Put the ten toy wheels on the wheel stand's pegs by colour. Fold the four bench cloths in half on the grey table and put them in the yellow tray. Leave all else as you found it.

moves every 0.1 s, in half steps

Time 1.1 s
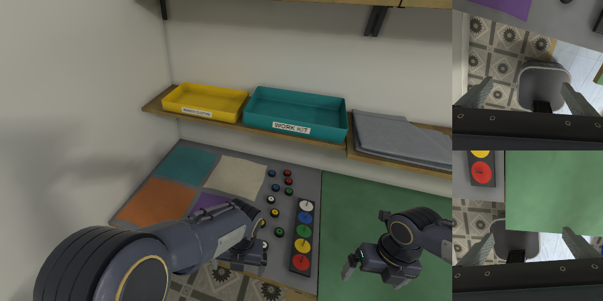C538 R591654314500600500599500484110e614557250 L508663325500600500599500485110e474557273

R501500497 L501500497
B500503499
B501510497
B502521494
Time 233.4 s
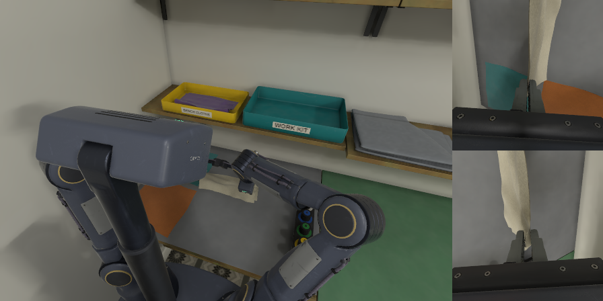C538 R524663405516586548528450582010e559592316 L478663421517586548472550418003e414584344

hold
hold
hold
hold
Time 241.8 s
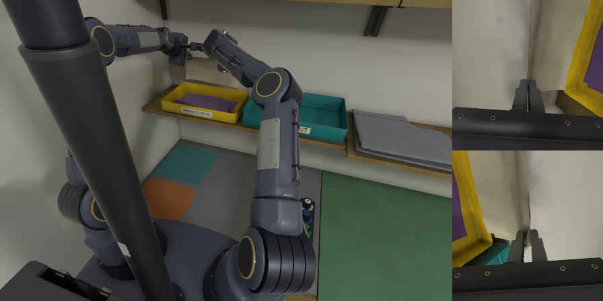C538 R508575489529549582516413546010e528555371 L461575504528548583484588454003e425532381

hold
hold
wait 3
R503502497 L501502497
R504508498 L504506498
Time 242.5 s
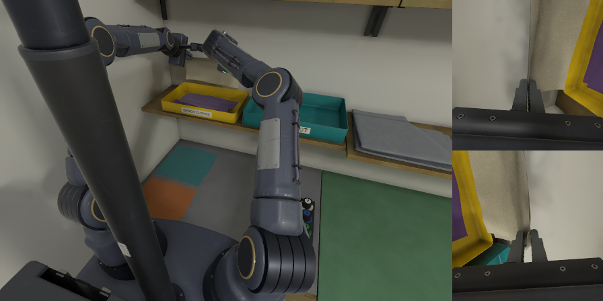C538 R508576489529549582516413546010e529555371 L461576505528548583484588454003e425532381

R504516500503500501500 L504514500
R504522500 L505520502502500499500
R504526500502500499500 L507528501
R503530501502498499500 L507532501
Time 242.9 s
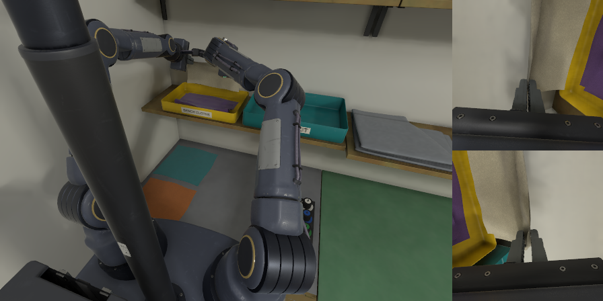C538 R509581490529548583515412545010e530556372 L463581505528548583485588455003e425533383

R503532501500498500500 L505532502
R504534498496500502500 L504532500496500502500
R501534493493500503500 L501532493492500501500
R498534486491500504500 L496532486490500502500e509504505
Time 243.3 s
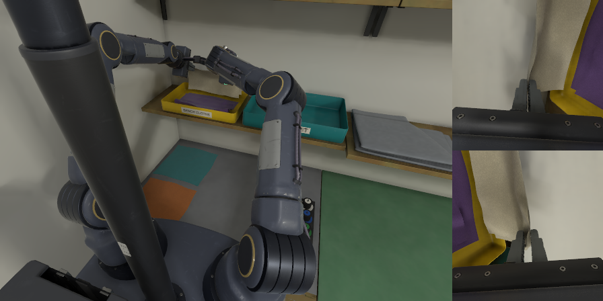C538 R509589490527551582516414548010e531557373 L463589506528551581484586451003e426535385

R494528476487500505500 L493528477489500505500
R492524471485500506500 L495526472487502505500
R492524471484500504500 L492524471485500506500
R489526470484500504500 L491526469485500506500
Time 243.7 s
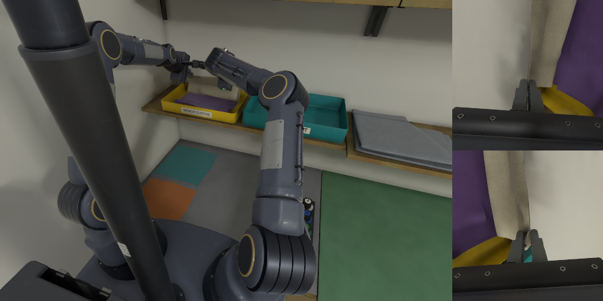C538 R507595485525560576519420557010e532557372 L461595500526560576481580443003e427534384

R491524469487500505500 L491524469484500504500
R491522469487500505500e512506502 L491522469486500504500
R491522469486500504500 L491520469487500505500
R493522468486500504500 L491520469487500505500
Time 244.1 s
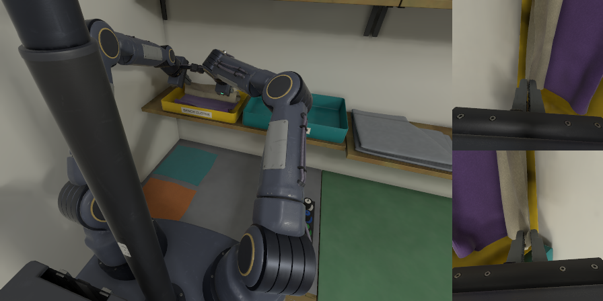C538 R505600478524568570521427564010e534557372 L459600494524568569478573436003e427533382

R491520469487500505500 L491520469487500505500
R491520467485500506500 L491522467484500504500
R491520467487500505500 L491520467486500504500
R491520467486500504500 L490520465487500505500
